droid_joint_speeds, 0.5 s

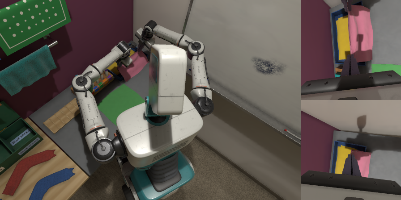R joints 106 28 -111 60 -77 66 -85, 686 -226 846, 35 8 -93, -85 -40 -35, 2. L joints 98 1 -93 66 -102 79 3, 608 -46 845, 40 -3 -91, -82 -45 -35, 2. Torso joints 207. Base. Camera -209 239 1799, 44 -30 -85, -46 -89 8

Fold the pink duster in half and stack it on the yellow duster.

[-0.19, -0.08, 0.04, -0.15, -0.08, -0.34, -0.03, 1.00, -0.08, -0.05, -0.16, -0.13, -0.23, -0.16, 0.01, 0.98, 0.000, 0.000, 0.000, 0.000]
